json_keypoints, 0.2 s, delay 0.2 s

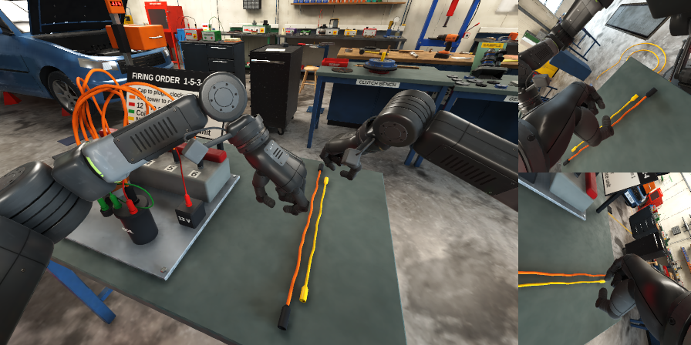R 587 -206 164, 16 -21 -96, 81 58 0, 7, tips 18 32 106, 18 63 107, 6 44 74, -10 40 66, -22 39 59. L 435 -41 193, 8 -4 -100, 46 89 0, 7, tips 18 -31 106, 18 -62 107, 6 -43 74, -10 -40 66, -22 -39 60. Base. Head 0 30. Camera 144 -1 498, 80 0 -60, 0 -100 0
{"right": {"points": [568.6, -180.1, 279.9, 576.5, -213.2, 164.1, 598.1, -197.8, 164.2], "thumb": [17.9, 31.7, 106.2], "index": [17.9, 62.7, 107.3], "middle": [6.4, 43.8, 74.0], "ring": [-9.8, 40.2, 65.9], "little": [-21.7, 39.2, 59.4]}, "left": {"points": [425.0, -35.6, 312.6, 440.8, -29.1, 193.1, 428.6, -52.9, 193.2], "thumb": [17.9, -31.1, 106.4], "index": [17.9, -62.3, 107.4], "middle": [6.1, -43.4, 74.2], "ring": [-9.9, -40.2, 65.9], "little": [-21.7, -39.2, 59.5]}, "base": [0.0, 0.0, 0.000], "head": [-0.002, 0.523]}

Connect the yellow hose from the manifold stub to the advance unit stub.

{"right": {"points": [620.3, -195.7, 214.5, 672.4, -237.4, 113.9, 685.4, -214.0, 114.5], "thumb": [17.9, 31.5, 106.3], "index": [17.9, 62.8, 107.4], "ring": [-9.8, 40.8, 65.7], "little": [-21.2, 39.9, 59.3]}, "left": {"points": [453.0, -117.0, 226.1, 421.1, -88.8, 113.1, 410.9, -113.8, 113.0], "thumb": [17.9, -31.0, 106.4], "index": [17.8, -62.5, 107.4], "middle": [6.3, -43.5, 74.7], "ring": [-9.9, -40.1, 65.7], "little": [-21.5, -39.2, 59.5]}, "base": [-0.1, 0.0, 0.000], "head": [-0.004, 0.525]}
